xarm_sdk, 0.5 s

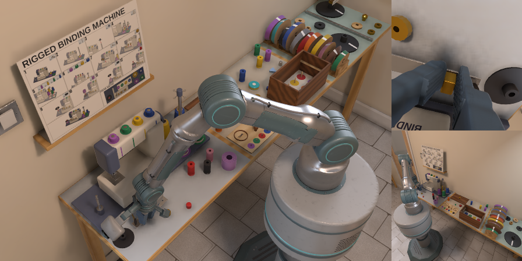R 273 542 32, 20 6 -98, -29 96 0, 15. Base. Camera -488 799 1341, 58 -35 -74, -52 -85 0
arm.set_servo_cartesian([273.4, 542.0, 31.6, -179.8, 11.9, -163.4])
arm.set_gripper_position(140)
base.move(0.0, 0.0, 0.0)

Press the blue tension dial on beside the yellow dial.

arm.set_servo_cartesian([333.8, 528.5, 126.6, -178.5, 12.9, -163.5])
arm.set_gripper_position(79)
base.move(0.0, 0.1, 0.0)
